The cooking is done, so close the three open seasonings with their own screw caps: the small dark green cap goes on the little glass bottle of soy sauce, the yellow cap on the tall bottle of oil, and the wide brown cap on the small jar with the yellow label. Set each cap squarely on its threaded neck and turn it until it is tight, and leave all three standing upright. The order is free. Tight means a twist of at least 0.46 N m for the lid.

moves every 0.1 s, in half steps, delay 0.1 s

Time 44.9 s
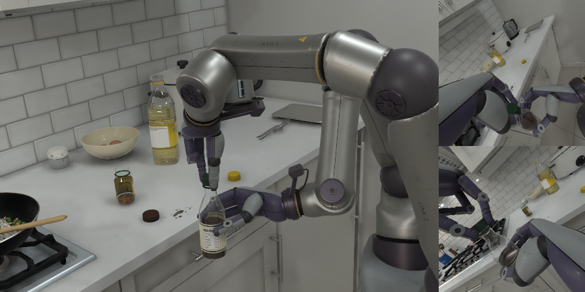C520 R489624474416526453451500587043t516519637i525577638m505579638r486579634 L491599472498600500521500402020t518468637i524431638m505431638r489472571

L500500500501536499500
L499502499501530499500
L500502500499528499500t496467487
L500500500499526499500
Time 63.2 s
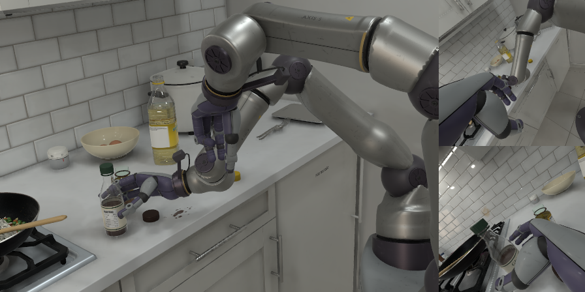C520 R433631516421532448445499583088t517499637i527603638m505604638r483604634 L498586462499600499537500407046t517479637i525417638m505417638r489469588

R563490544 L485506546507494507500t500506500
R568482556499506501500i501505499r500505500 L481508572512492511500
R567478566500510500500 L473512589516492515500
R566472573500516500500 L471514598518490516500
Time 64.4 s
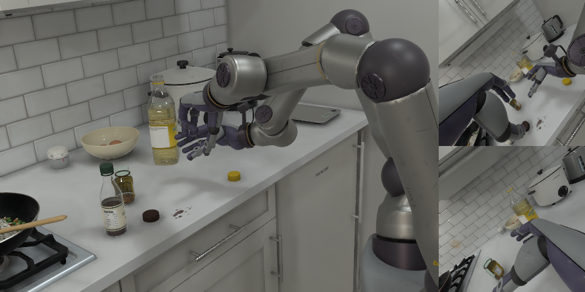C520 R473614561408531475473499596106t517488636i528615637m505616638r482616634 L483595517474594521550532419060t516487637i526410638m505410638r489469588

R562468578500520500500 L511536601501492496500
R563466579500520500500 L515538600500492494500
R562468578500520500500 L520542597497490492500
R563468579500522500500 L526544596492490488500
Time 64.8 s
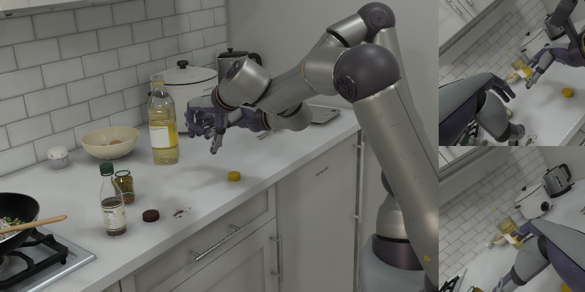C520 R487607578406531488487499599106t517488636i528615637m506616638r482616634 L486603538477595519556529423060t516487637i526410638m506410638r489469588

R563468579499522499500 L530546592491490486500
R562468578500520500500 L534548590489490485500
R562466580500520500500 L536550592488492484500
R562466580500520500500 L537550590488492484500
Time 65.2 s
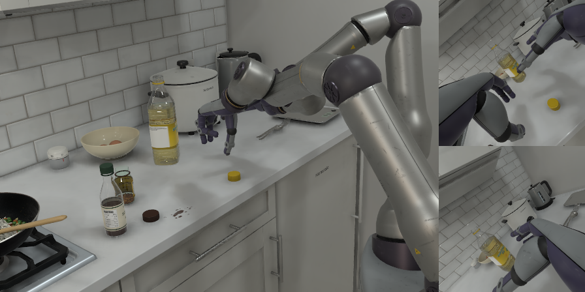C520 R500600596405531503503499600106t517488636i528615637m506616638r482616634 L493613558487599510565516426060t516487637i526410638m505410638r489469588

R560468576500520500500 L535548586489492485500
R562468580500522500500 L534558579488492486500
R560468576500520500500 L526564561491494489500
R550474564500516500500 L513556536495496493500
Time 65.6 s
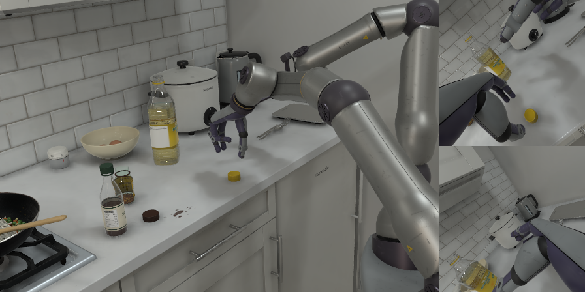C520 R514593613406531517518500598106t517488636i528615637m505616638r482616634 L500625575498600501570502429060t516487637i526410638m505410638r489469588

R536482546500512500500 L505542513
R520490526500508500500 L499522501
L499508499
hold
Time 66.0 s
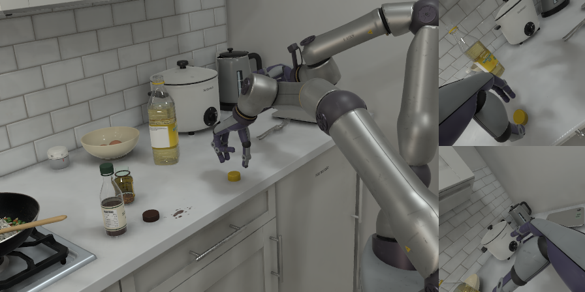C520 R521590622408531524525500597106t517488636i528615637m505616638r482616634 L502633578500600499571499430060t516487637i526410638m506410638r489469588

hold
L496510499t500497500i500502500m500502500
L494520497t500494500i500505500m500506500
L494530495
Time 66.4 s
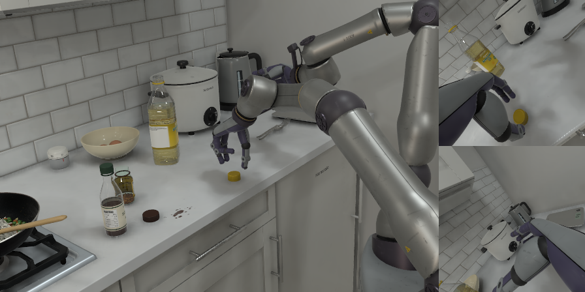C520 R520590622408531524525500597106t517488636i528615637m506616638r482616634 L501635578500600500571500430058t516486637i526411638m505411638r489469588

L496532496i500501500m500502499
L496532499t501489499i500505500m500505499r500501497
L500530500t500499500i500501500m500501500r500500501
L500524500t500494499i500505499m500504499r500500498
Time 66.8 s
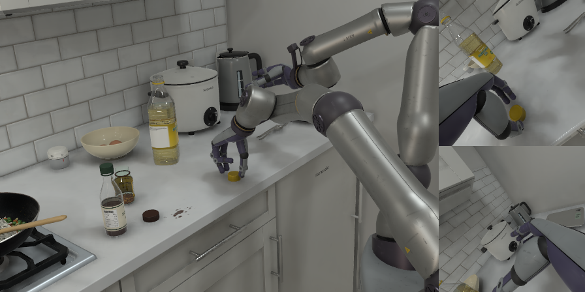C520 R520590622408531524525500597106t517488636i528615637m506616638r482616634 L500640578500600500571500430048t517480636i526415638m506416637r489470588

L500516500t500505501i500499500m500498501r500499502
Lm500498500
Lt500505501m500497501
Lt500505500m500497501
Lt500505500m500497501
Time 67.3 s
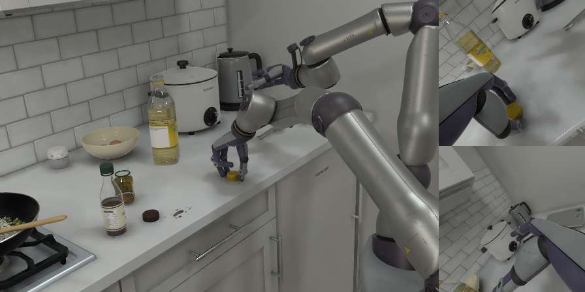C520 R520590622408531524525500597106t517488636i528615637m506616638r482616634 L500643578500600500571500430044t517478637i525416638m506418637r489469588

Lt500505500
Lm500496501
L500504500
hold
hold
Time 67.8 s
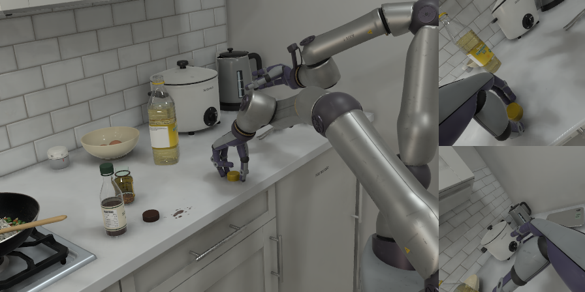C520 R520590622408531524525500597106t517488636i528615637m506616638r482616634 L500643578500600500571500430050t517483637i525416638m505417637r489469589

Lt500497500i500503500m500500501
Lt500495500i500505500m500504501
Lt500495500
L501504499t500495500i500505500m500505500
Lt500496500i500505500m500506500
Lt500496500i500505500m500506500
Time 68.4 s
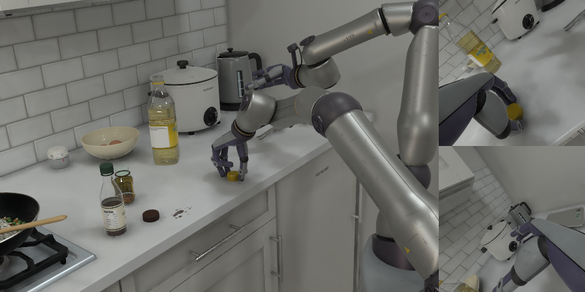C520 R520590622408531524525500597106t517488636i528615637m505616638r482616634 L500643578499600500571500430042t517479637i525421638m506419638r489469589

Lt500496500i500505500m500505500
Lt500496500i500505500m500506500
Lt499500500i500501500m500506500
Lt500501500m500506500
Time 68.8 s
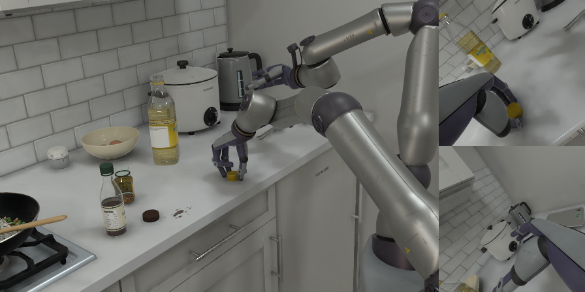C520 R520590622408531524525500597106t517488636i528615637m505616638r482616634 L500643578500600500571500430033t517475637i524426638m505424638r489469589

Lt500498500i500502500m500501500
Lt501485497i499508498m500506497r500501497
Lt502472492i499514496m500511495r500502495
Lt503465488i499518494m500516493
